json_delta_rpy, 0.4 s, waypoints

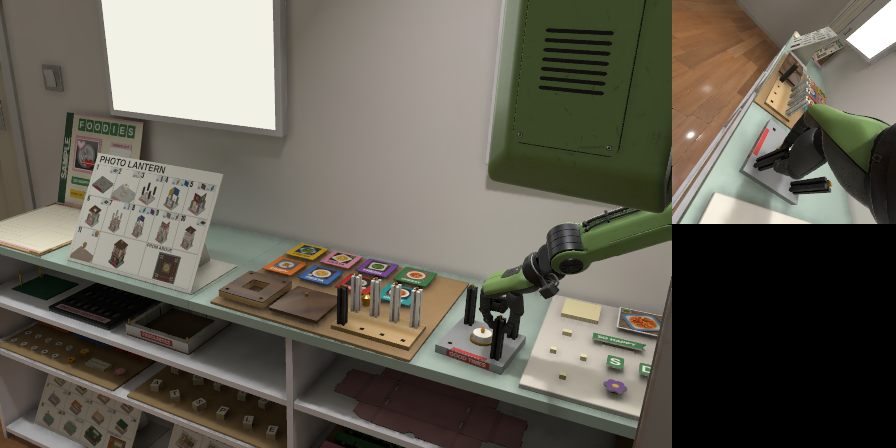R 253 -376 95, 2 -19 -98, 100 3 1, 5, tips 15 34 125, 15 63 125, 7 44 68, -10 41 60. Base. Camera -119 638 685, 57 -75 -35, -79 -61 1

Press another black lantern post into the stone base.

{"arm": {"position": {"x": -6.2, "y": -3.3, "z": -16.6}, "grip": 0.00, "thumb": {"thumb_x": 0.4, "thumb_y": 3.0, "thumb_z": -1.0}, "index": {"index_x": 0.3, "index_y": -3.5, "index_z": -1.0}, "middle": {"middle_x": 0.0, "middle_y": 0.0, "middle_z": 1.4}, "ring": {"ring_x": 0.0, "ring_y": 0.0, "ring_z": 0.4}}}
